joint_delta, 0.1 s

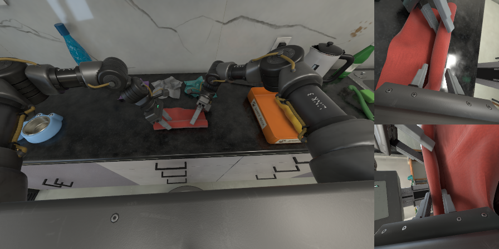R joints 90 10 -122 66 -48 76 86, 463 -48 31, -75 50 -44, 50 0 -86, 26. L joints 89 31 -97 111 -55 8 83, 460 65 38, -10 -49 -86, -99 0 12, 44. Torso joints 689. Base. Head -3 56. Camera 121 -4 522, 56 -3 -83, -5 -100 0

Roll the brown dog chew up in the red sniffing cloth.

R502502502502499500501496 L502511497569513388502500 T498 B500500500
